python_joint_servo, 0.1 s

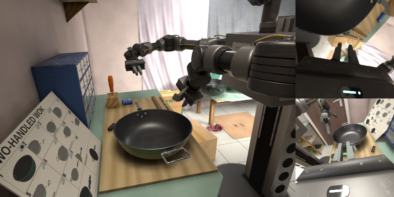R joints 96 52 -102 80 -22 65 -114, 587 -235 247, -9 96 -28, 100 9 0, 12. L joints 99 33 -95 125 -45 3 24, 431 22 162, 1 -65 -76, 32 -72 62, 20. Torso joints 597. Base. Camera 701 727 475, -15 -92 -36, -98 18 -5
right.servo_j([1.683, 0.915, -1.783, 1.403, -0.382, 1.139, -1.990])
right.gripper.move(0.012)
left.servo_j([1.729, 0.577, -1.652, 2.187, -0.787, 0.050, 0.426])
left.gripper.move(0.020)
torso.move(0.597)
base.move(0.000, 0.000, 0.000)

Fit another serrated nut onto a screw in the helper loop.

left.servo_j([1.746, 0.442, -1.653, 2.099, -0.844, 0.061, 0.632])
